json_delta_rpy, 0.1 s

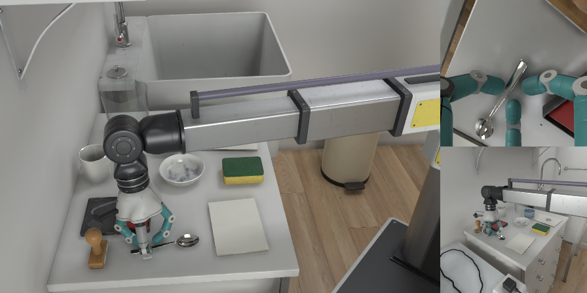R 711 -437 2, 5 18 -98, -65 -74 -17, 21, tips 0 -19 133, 16 9 132, -16 9 132. Camera 1058 67 699, -60 -53 -60, -66 75 -1

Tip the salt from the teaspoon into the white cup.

{"arm": {"position": {"x": 0.0, "y": 0.0, "z": 1.1}, "grip": 0.16}}
